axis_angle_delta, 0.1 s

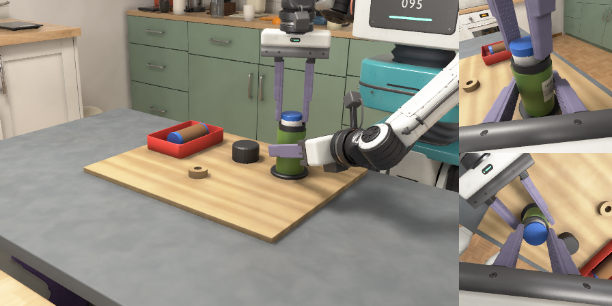R 480 -76 139, 0 0 -100, 53 -85 -1, 42. L 476 -87 64, -26 -92 -31, -96 27 0, 57. Base. Camera 1311 499 431, -70 -62 -35, -67 74 1

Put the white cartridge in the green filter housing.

right position: 0.0 0.0 -0.1; rotation: 0.33 -0.94 0.02 0.1; gripper: 8.2
left position: 0.0 0.0 0.0; rotation: 0.08 -0.99 0.08 0.2; gripper: 4.7
